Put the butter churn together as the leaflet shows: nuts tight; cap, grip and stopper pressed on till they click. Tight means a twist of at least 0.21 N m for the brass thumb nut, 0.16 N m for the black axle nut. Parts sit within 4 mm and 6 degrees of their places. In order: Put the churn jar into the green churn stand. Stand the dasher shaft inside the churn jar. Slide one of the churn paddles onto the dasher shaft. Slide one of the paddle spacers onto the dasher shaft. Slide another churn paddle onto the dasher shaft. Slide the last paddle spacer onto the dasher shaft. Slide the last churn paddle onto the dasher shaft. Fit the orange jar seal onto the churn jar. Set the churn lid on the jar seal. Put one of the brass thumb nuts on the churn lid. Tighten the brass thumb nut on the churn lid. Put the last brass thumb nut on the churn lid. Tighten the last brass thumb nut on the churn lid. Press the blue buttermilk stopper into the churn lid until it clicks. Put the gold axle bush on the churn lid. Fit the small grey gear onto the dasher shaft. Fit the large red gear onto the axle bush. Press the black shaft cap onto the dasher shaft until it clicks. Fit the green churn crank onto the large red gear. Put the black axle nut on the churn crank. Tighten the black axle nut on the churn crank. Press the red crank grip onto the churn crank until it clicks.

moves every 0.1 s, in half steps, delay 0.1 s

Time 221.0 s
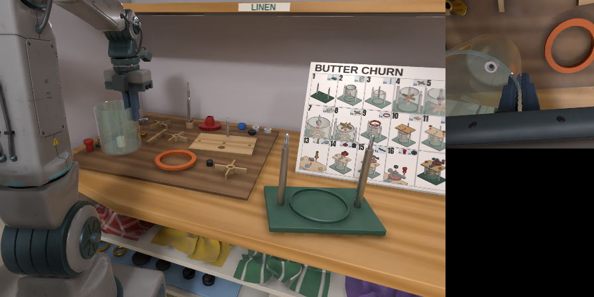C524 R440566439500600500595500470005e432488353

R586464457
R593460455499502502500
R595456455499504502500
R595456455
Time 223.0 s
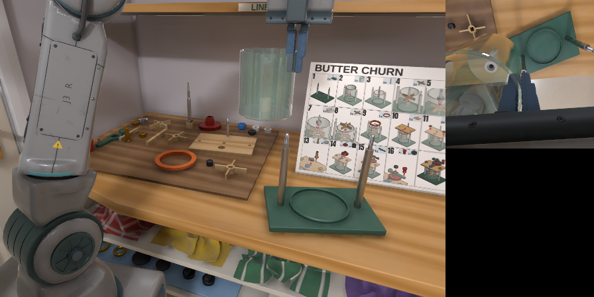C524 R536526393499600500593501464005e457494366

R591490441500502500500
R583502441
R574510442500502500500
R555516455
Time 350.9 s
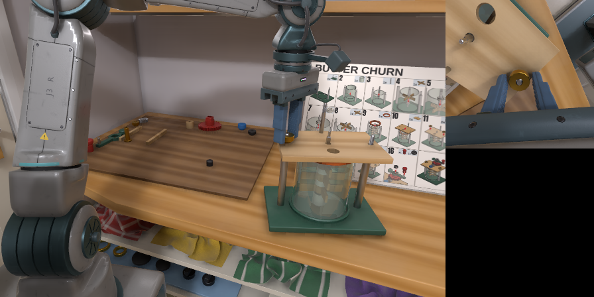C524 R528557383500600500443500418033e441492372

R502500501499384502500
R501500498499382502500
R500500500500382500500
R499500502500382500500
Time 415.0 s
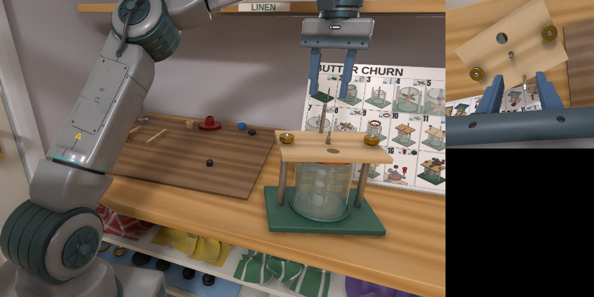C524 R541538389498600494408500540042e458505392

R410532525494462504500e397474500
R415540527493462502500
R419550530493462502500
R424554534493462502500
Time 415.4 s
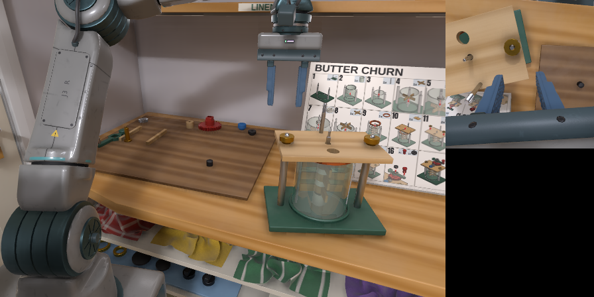C524 R523546394499599489401500513042e438500391

R433560539496462501500
R438562543496462501500
R445564547494462500500
R453566554494462500500
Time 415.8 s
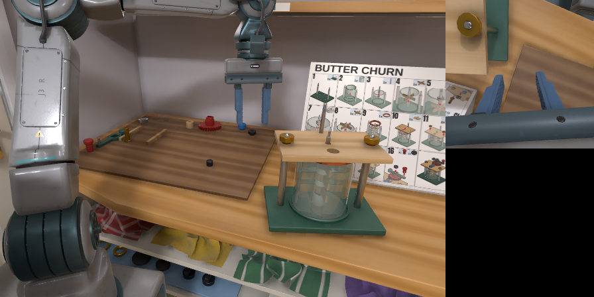C524 R509560404503599485402500482042e424499389

R460566565494462500500
R467562569496462499500
R475558576496462499500
R481552582494462498500
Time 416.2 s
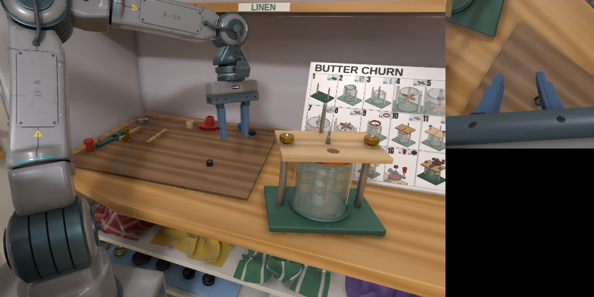C524 R503572417507598483409500459042e419501392

R490546587495462496500
R495540593497460497500
R502534595497460497500
R508528597497462497500
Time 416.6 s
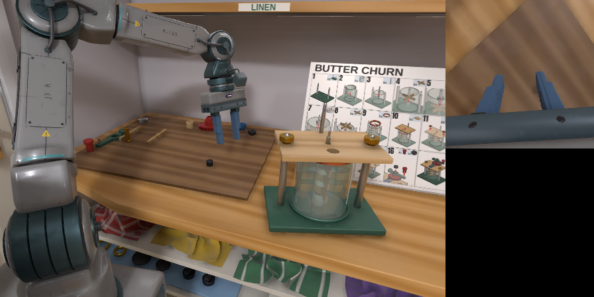C524 R502581438515597482426499433042e419507401

R512522599497462495500e513538551
R514516599497462495500
R515514602497462495500
R520510601497462495500
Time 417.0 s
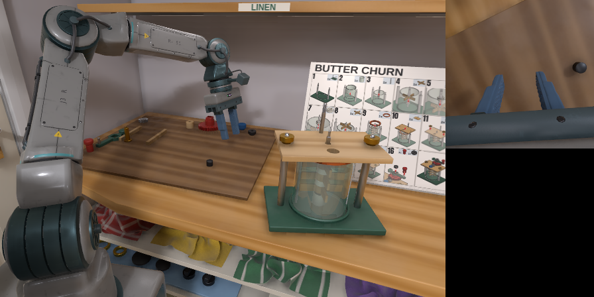C524 R504585456522596484443499418042e423515411

R522504600497462495500
R521502602499460496500
R523500602499460496500
R524496600500462494500
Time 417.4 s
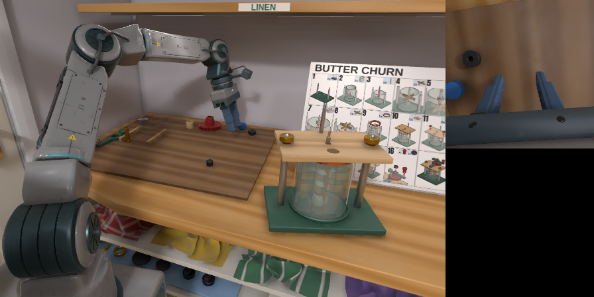C524 R509586479529595491472499404042e431524419

R523494596500464494500
R521494589500466494500
R519494569499474496500
R515496549501482496500
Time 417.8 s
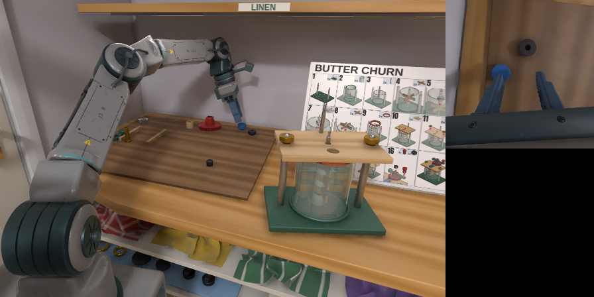C524 R512585495533594496491499400042e442534425

R508496526503490499500
hold
hold
hold
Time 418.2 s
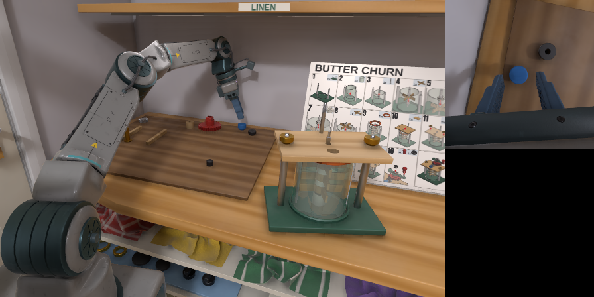C524 R513585498534594498495500400042e444536426

R500502500500492500500
R501506503500484500500
R501508503500476500500e485490495
R501510503500472500500
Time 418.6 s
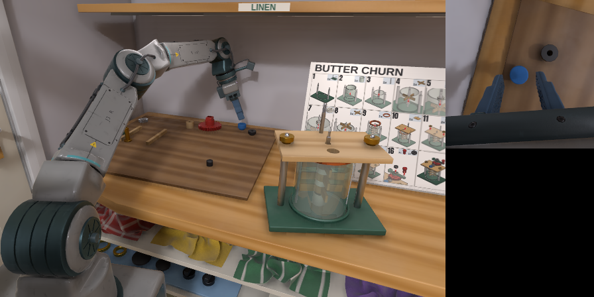C524 R514586498534594502505500400042e443535425

R501508503500472500500
R502508501501478498500
R500518500501486498500
R499528502500494500500
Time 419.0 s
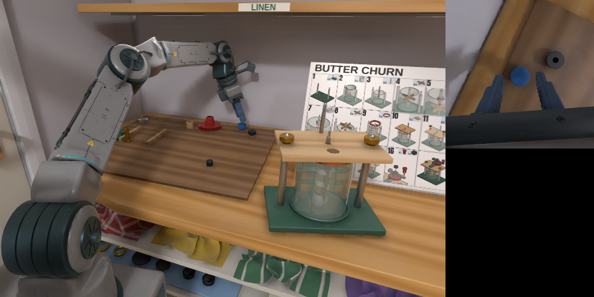C524 R514589499534594508522500402042e440532424

R502528501
R503524499
hold
hold
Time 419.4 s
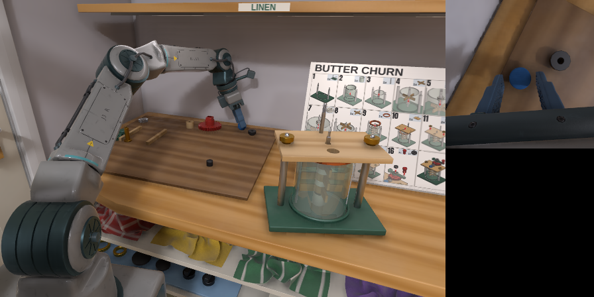C524 R514593499533594508522500402042e440533425

R500500500
R500500500500500500460
R500500500500500500460
R500500500500500500460
R500500500500500500490
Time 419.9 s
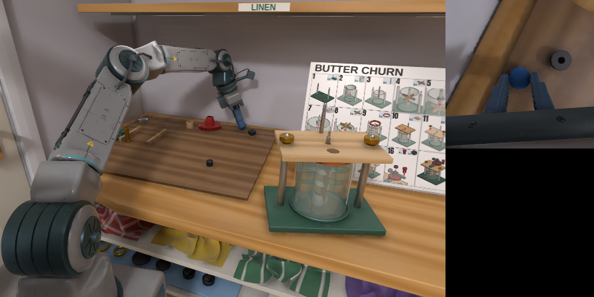C524 R514593499533594508522500402027e440533425

R500492500500500500490
R500478500500500500490
R501468498
R501468498
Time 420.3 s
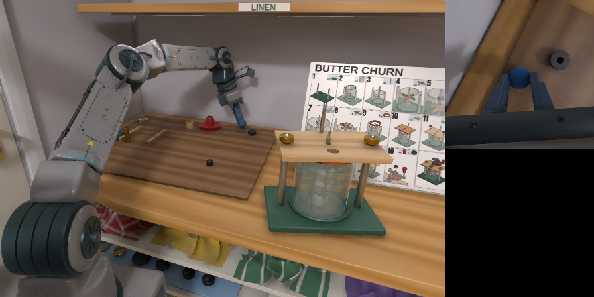C524 R514589499534594508522500402027e441532424

R500478500
hold
R500498500
hold
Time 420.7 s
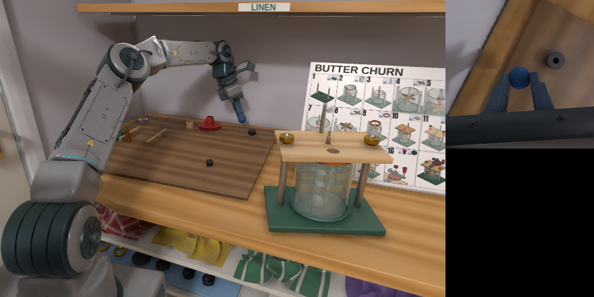C524 R514586499533594508522500402027e441532424

hold
R488498477500494500500
R474496450500486500500
R461490420500480500500
R458490404498476499500
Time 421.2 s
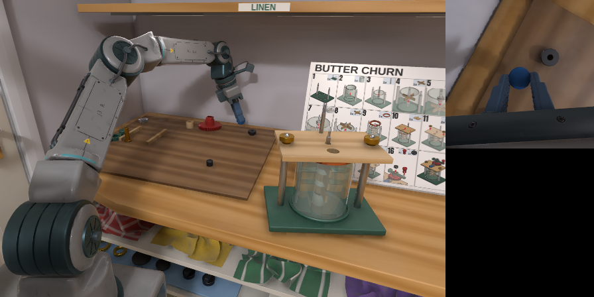C524 R510586492533594510528501404027e433521416

R458488396497474501500
R459486394497474501500e464418404
R463482393497476501500
R468476393497476501500
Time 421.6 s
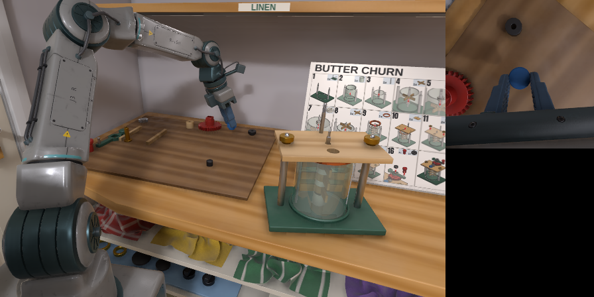C524 R502583471531594516545500411027e426503397

R477468391500474500500
R482464393500474500500
R488460395497474501500
R494458397497474501500
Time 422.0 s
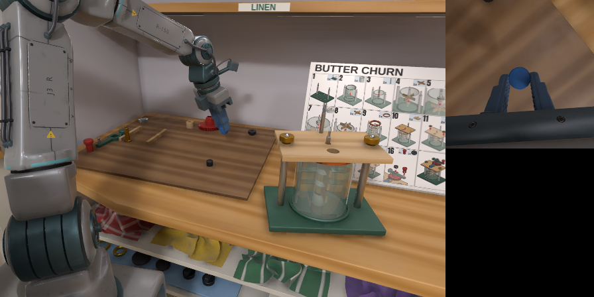C524 R497577449528594522561500421027e429491369

R504454396497476501500
R510450398499476502500
R518448401499476502500
R524446402498474499500e564522355
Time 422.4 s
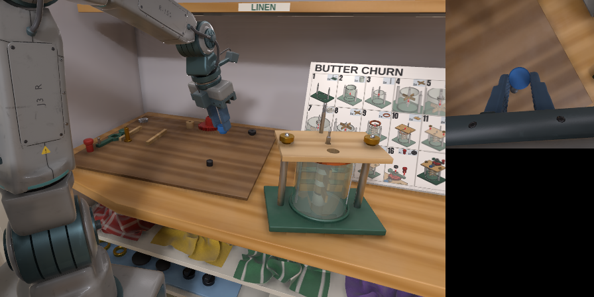C524 R498566426522594527576501435027e443488336

R531442405498474499500e552530372
R539442407498476499500e541534389
R546444410498476499500
R552448412498476499500
